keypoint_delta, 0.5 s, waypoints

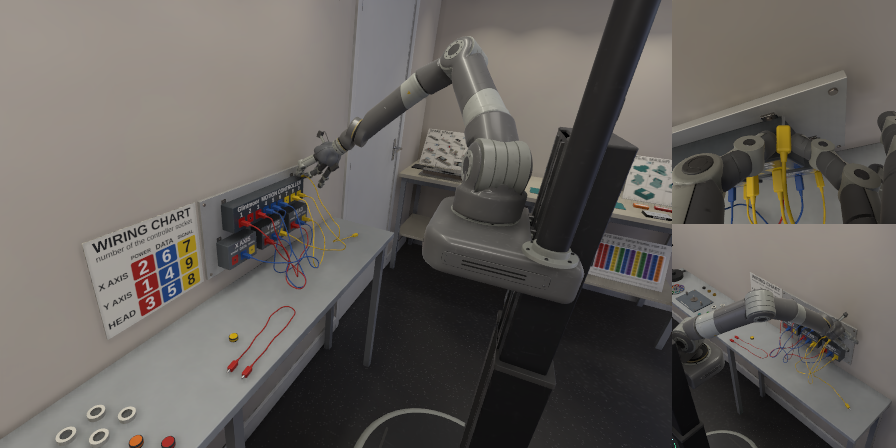R -106 392 1324, -72 65 23, 57 37 73, 10, tips 0 -18 175, 30 101 174, 0 15 178, -30 103 173. Base. Camera 1523, 2 41 91, 100 -6 0

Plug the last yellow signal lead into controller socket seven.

R510526480486456546474448531t500505499i500500500m500492497r500505497 B500500500
